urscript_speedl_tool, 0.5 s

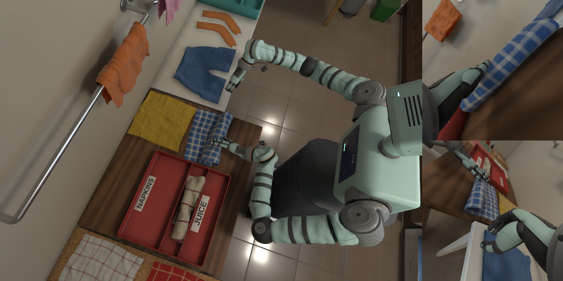R 183 926 641, 0 100 0, -72 0 -69, 25, tips 13 20 104, 18 58 105, 3 58 105. L 150 1017 362, -43 89 14, 85 46 -28, 25, tips 47 -87 63, 22 -120 82, 3 -129 85. Base. Camera 1024, 8 92 37, 100 -8 0

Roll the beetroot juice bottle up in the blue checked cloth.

speedl(in_tool([0.000, 0.000, 0.000, 0.00, 0.00, 0.00]), a=5) # right
rq_move(176) # right
set_thumb([0.000, 0.000, 0.000]) # right
set_index([0.000, 0.000, 0.000]) # right
set_middle([0.000, 0.000, 0.000]) # right
speedl(in_tool([-0.001, -0.018, 0.011, 0.00, 0.00, 0.00]), a=5) # left
rq_move(174) # left
set_thumb([0.000, 0.000, 0.000]) # left
set_index([0.000, 0.000, 0.000]) # left
set_middle([0.000, 0.000, 0.000]) # left
set_base([0.000, 0.000, 0.000])
